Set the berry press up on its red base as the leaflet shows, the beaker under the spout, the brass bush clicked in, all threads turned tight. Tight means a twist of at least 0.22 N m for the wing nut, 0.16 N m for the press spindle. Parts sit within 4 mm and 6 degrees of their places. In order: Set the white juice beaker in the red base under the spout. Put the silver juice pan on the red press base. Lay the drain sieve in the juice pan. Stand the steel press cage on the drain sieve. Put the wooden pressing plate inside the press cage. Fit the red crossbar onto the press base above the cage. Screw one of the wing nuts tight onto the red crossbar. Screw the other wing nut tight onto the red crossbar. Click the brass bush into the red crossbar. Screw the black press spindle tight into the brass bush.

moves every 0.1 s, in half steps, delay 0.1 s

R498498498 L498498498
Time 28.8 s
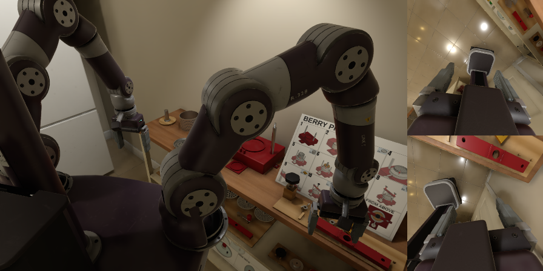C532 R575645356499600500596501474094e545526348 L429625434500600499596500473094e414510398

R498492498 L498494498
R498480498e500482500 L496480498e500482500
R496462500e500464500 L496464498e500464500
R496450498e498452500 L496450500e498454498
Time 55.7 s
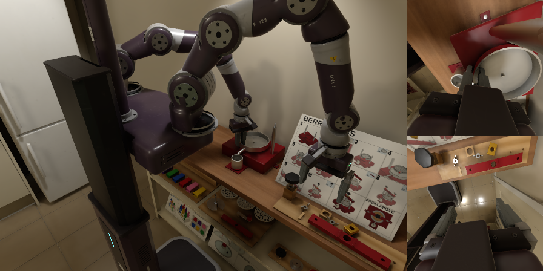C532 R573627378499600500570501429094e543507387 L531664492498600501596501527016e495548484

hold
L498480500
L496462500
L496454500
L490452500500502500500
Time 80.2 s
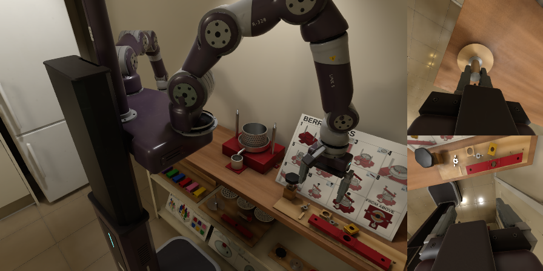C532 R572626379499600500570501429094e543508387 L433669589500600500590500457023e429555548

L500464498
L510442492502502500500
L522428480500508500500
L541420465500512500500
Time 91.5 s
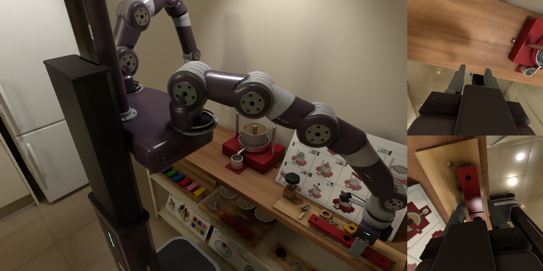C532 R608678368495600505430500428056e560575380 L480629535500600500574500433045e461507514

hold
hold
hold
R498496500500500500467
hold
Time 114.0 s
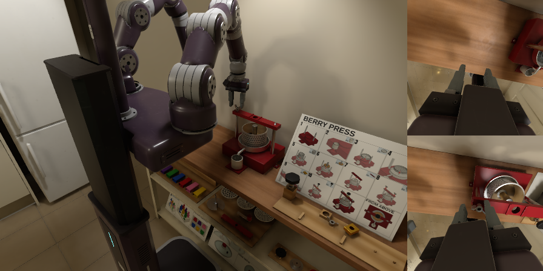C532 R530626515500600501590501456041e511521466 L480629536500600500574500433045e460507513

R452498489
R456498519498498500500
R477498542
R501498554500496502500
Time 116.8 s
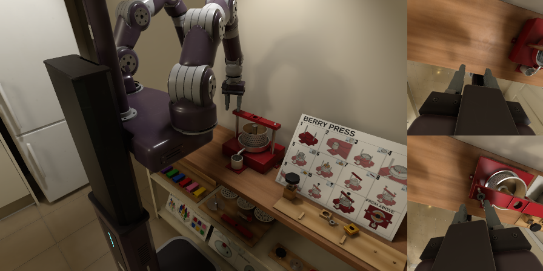C532 R524626509500600501595500470042e508518465 L480629536500600500574500433045e461507513

R483500548500496500500
R505500556
R527498548502496502500
R540498531
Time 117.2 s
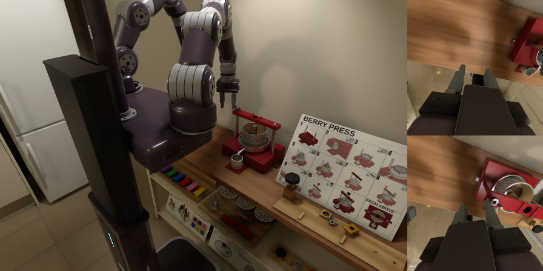C532 R521626518501600500596499471041e506523469 L480629536500600500574500433045e461507513

R546500501502496500500
R542498473
R523498452
R501498440500498500500
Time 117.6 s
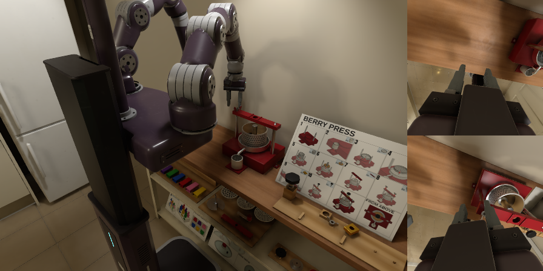C532 R529627520500600500596500474041e511525469 L480629536500600500574500433045e461507514

R479500440498496500500
R469498450
R490498472500498498500
R514498496
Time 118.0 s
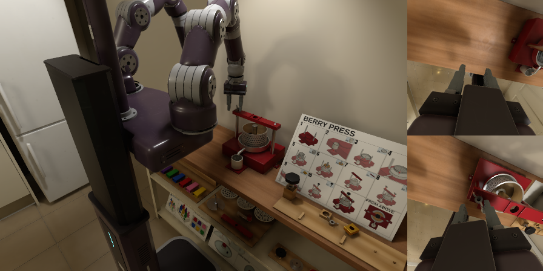C532 R526627509500600500597500476042e510519465 L480629536500600500574500433045e461507513

R526500522
R527500536
R516498526
hold
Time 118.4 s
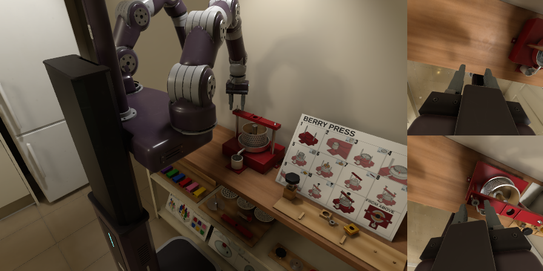C532 R531627512500600500597500476041e512522466 L480629536500600500574500433045e461507514

hold
hold
R498504498500488500495
R498508498500474500491
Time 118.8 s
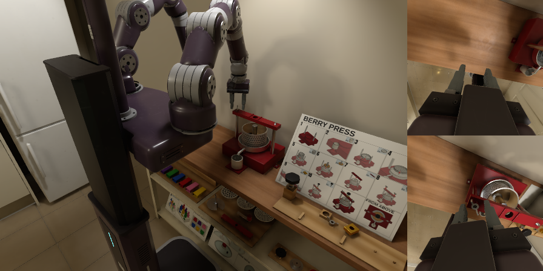C532 R531626513500600500597500476041e512522466 L480629536500600500574500433045e461507513

R498510498500470500500
R498508496502474500500
R500502496502484500500
R500498496
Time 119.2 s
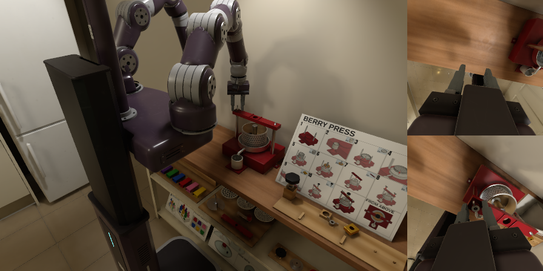C532 R531629514500600500600500495032e512523467 L480629536500600500574500433045e461507513

hold
R500498498500500500477
hold
hold
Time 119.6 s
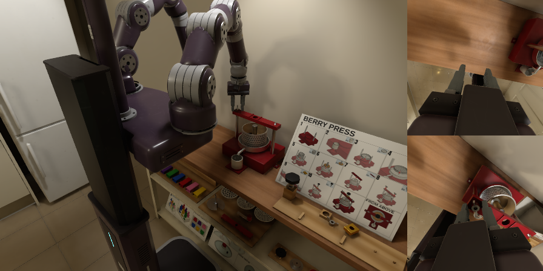C532 R531629513500600501600500498028e512523467 L480629536500600500574500433045e461507513

hold
hold
hold
R498498498500502500504
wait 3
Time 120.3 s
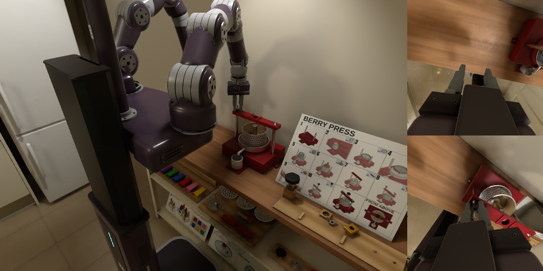C532 R531629513500600501600500497017e512523467 L480629536500600500574500433045e461507513

hold
R498498498500530502500
R498498498500562502500
R498498498500576502500
R498498498500576502500
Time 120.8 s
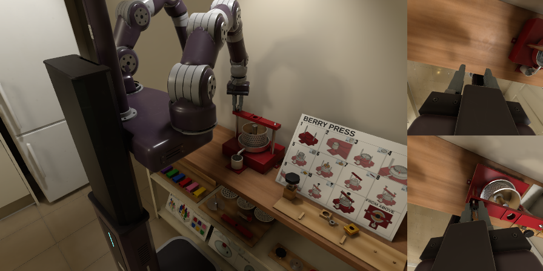C532 R531629513500600500595500468017e512523467 L480629536500600500574500433045e461507513

R498498498500576502500
R498498498500576502500
R500498498500576500500
R500498498502576500500
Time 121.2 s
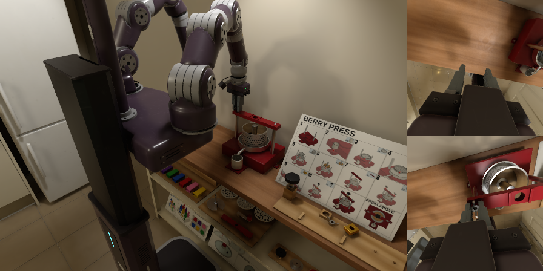C532 R531629513500600500563500422017e512524467 L480629536500600500574500433045e461507513

R500498498502576500500
R500498496500576502500 L500498498
R500498496500576502500
R500498496500578502500
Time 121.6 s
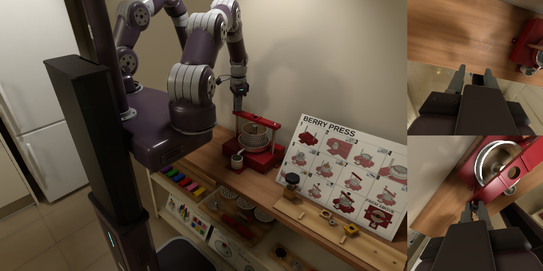C532 R531629514500600500511500401017e512524467 L480629536500600500574500433045e461507514

R500498496500576500500
R500498496500576500500
R500498496500576500500
R500498496500572500500
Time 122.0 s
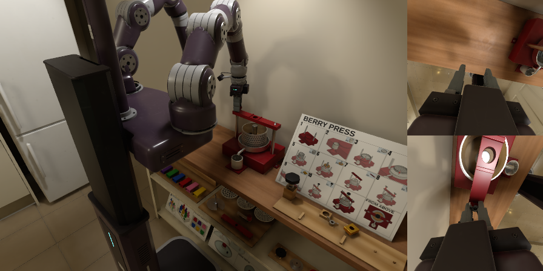C532 R531629514500600500456500410016e512524467 L480629536500600500574500433045e460507513

R498498496500546500500
hold
hold
R500498496500500500500
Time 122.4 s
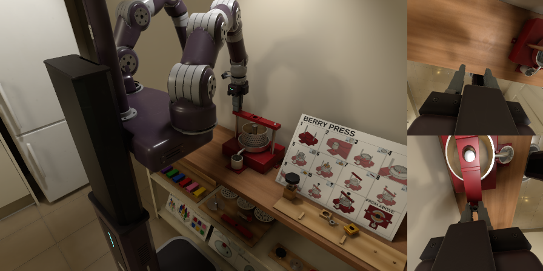C532 R531629514500600500435500424016e512524467 L480629536500600500574500433045e461507513

hold
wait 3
R500498496500502500520
hold
hold
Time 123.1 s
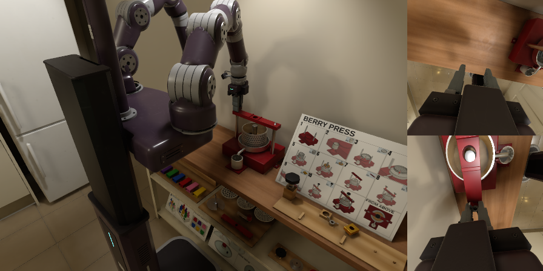C532 R531629514500600500435500424024e512524467 L480629536500600500574500433045e461507513

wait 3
R498498498
hold
hold
R500496498
R500482498
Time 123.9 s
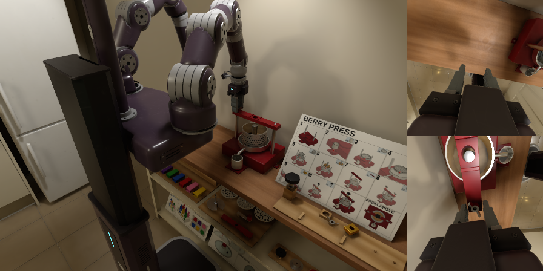C532 R531629514500600500435500424036e512524467 L480629536500600500574500433045e461507513

R500466498
R502454494
R504454486
R516460466
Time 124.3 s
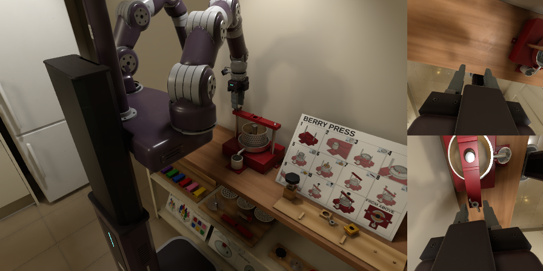C532 R531623513500600500435500424036e512520465 L480629536500600500574500433045e461507514

R527472440
R541488415
R549504397
R552516389500504500500
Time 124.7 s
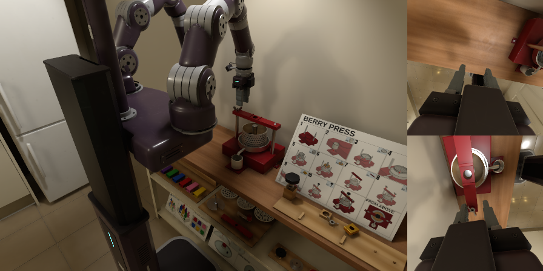C532 R536617502500600501435501424036e514511458 L480629536500600500574500433045e461507514

R554524387498508500500
R554530389498512498500
R554536389498514498500
R556538389498516500500
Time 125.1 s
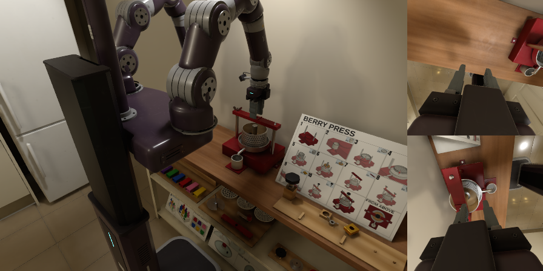C532 R548622479500600501431501428036e523508447 L480629536500600500574500433045e461507514

R556540389498518500500
R554540391498518498500
R554542393498520498497
R556542395498520498500
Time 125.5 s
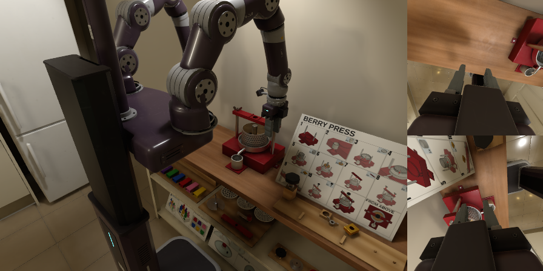C532 R559631457499600501423500437036e534512437 L480629536500600500574500433045e461507514

R556544395498520498500
R556546393498522498500
R556546395498522498500
R557546397498520498500
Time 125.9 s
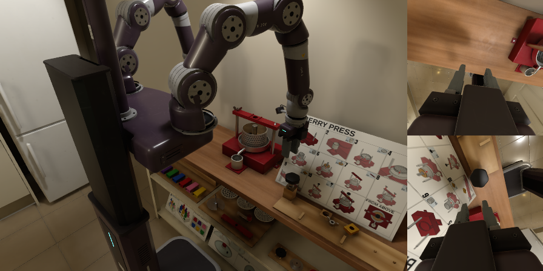C532 R572640435499600501414500449033e546519424 L480629536500600500574500433045e461507514

R559546397498520498500
R559548399498520498500
R557550401498518498500
R557554403498516498500
